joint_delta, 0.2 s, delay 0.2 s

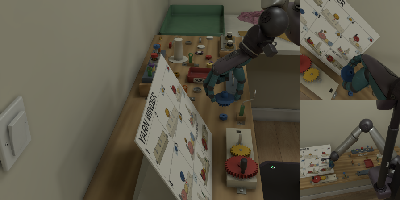R joints -48 48 24 96 100 -48 -63, 366 461 148, 1 0 -100, 99 13 1, 50, tips 16 14 124, 24 80 125, 6 79 125, -10 42 57, -22 42 52. Torso joints 811. Base. Camera 407 1445 673, 15 -86 -48, -99 -15 -3

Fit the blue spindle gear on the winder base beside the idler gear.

R412602504402504436555485t500508499i500497500m500497499r500500500l501499501 B500500500
